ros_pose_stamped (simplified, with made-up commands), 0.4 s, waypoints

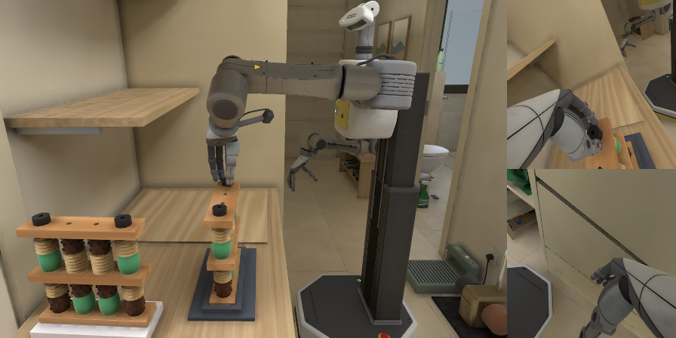R 223 -246 792, -38 0 -93, 93 2 -38, 104, tips 9 -10 133, 25 112 135, 7 113 135, -11 113 131. L 525 575 1120, 0 0 -100, -30 95 1, 25, tips 15 -30 134, 25 -70 136, 6 -72 135, -11 -65 131. Base. Camera 447 1360 1400, 2 -95 -31, -100 -2 -1
right_pose: {position: {x: 0.2229, y: -0.2460, z: 0.7921}, orientation: {x: -0.688, y: -0.700, z: 0.137, w: 0.136}}
right_gripper: {position: 0.1037}
right_thumb: {thumb_x: 0.0088, thumb_y: -0.0100, thumb_z: 0.1331}
right_index: {index_x: 0.0249, index_y: 0.1123, index_z: 0.1349}
right_middle: {middle_x: 0.0065, middle_y: 0.1127, middle_z: 0.1353}
right_ring: {ring_x: -0.0114, ring_y: 0.1131, ring_z: 0.1313}
left_pose: {position: {x: 0.5249, y: 0.5750, z: 1.1204}, orientation: {x: 0.151, y: -0.988, z: -0.003, w: 0.002}}
left_gripper: {position: 0.0250}
left_thumb: {thumb_x: 0.0151, thumb_y: -0.0298, thumb_z: 0.1341}
left_index: {index_x: 0.0252, index_y: -0.0701, index_z: 0.1357}
left_middle: {middle_x: 0.0063, middle_y: -0.0719, middle_z: 0.1351}
left_ring: {ring_x: -0.0113, ring_y: -0.0650, ring_z: 0.1314}
base: {forward: 0.0000, left: 0.0000, turn_left: 0.000}

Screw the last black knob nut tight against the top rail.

right_pose: {position: {x: 0.2224, y: -0.2459, z: 0.7923}, orientation: {x: -0.688, y: -0.700, z: 0.136, w: 0.135}}
right_index: {index_x: 0.0249, index_y: 0.1122, index_z: 0.1349}
right_middle: {middle_x: 0.0065, middle_y: 0.1127, middle_z: 0.1354}
right_ring: {ring_x: -0.0114, ring_y: 0.1130, ring_z: 0.1314}
left_pose: {position: {x: 0.5240, y: 0.5754, z: 1.1198}, orientation: {x: 0.528, y: -0.849, z: -0.005, w: 0.000}}
left_gripper: {position: 0.0325}
left_thumb: {thumb_x: 0.0151, thumb_y: -0.0264, thumb_z: 0.1343}
left_index: {index_x: 0.0250, index_y: -0.0745, index_z: 0.1357}
left_middle: {middle_x: 0.0063, middle_y: -0.0761, middle_z: 0.1351}
left_ring: {ring_x: -0.0113, ring_y: -0.0698, ring_z: 0.1314}
base: {forward: 0.0000, left: 0.0001, turn_left: 0.000}
